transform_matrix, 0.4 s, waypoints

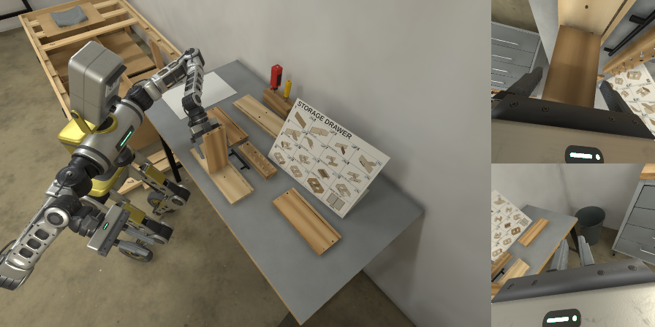R 436 -380 323, 89 0 -46, 0 -100 0, 20. L 427 104 138, 56 -45 -69, 62 78 0, 110. Base. Camera 745 -547 1001, -16 57 -80, 96 27 0
right matrix: 0.456 0.003 0.890 0.436 0.000 -1.000 0.004 -0.380 0.890 -0.002 -0.456 0.323; gripper: 0.020
left matrix: -0.544 0.623 0.562 0.427 0.430 0.782 -0.452 0.104 -0.721 -0.004 -0.693 0.138; gripper: 0.110
base: 0.000 0.000 0.000

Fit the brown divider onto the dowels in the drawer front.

right matrix: 0.456 0.003 0.890 0.436 0.000 -1.000 0.003 -0.380 0.890 -0.002 -0.456 0.328
left matrix: -0.545 0.624 0.561 0.396 0.431 0.782 -0.451 0.129 -0.719 -0.004 -0.695 0.182
